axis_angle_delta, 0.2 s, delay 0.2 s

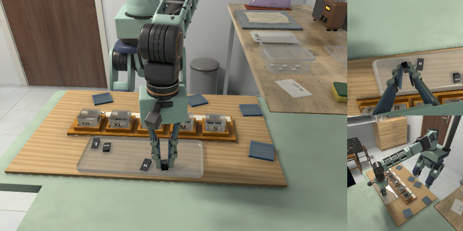R 683 98 37, 0 0 -100, 8 -100 0, 17. Base. Camera 1174 122 492, -83 0 -56, 0 100 0

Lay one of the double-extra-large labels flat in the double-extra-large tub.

position: 0.0 0.0 0.2; gripper: 1.0
base: 0.0 0.0 0.0
